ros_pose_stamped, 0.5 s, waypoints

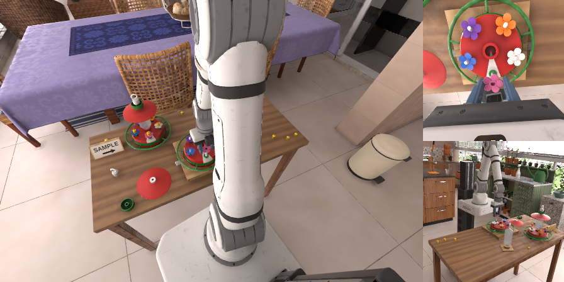R 378 -98 125, 1 0 -100, -12 -99 0, 39. Base. Head -31 52. Camera -12 111 740, 53 -32 -79, -51 -86 0
pose: {position: {x: 0.3784, y: -0.0978, z: 0.1249}, orientation: {x: 0.998, y: -0.060, z: 0.003, w: 0.000}}
gripper: {position: 0.0390}
base: {forward: 0.0000, left: 0.0000, turn_left: 0.000}
head: {pan: -0.540, tilt: 0.906}

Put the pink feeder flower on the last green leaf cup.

pose: {position: {x: 0.3788, y: -0.0978, z: 0.1031}, orientation: {x: 0.998, y: -0.060, z: 0.003, w: 0.000}}
gripper: {position: 0.0296}
base: {forward: 0.0003, left: 0.0000, turn_left: 0.000}
head: {pan: -0.538, tilt: 0.907}
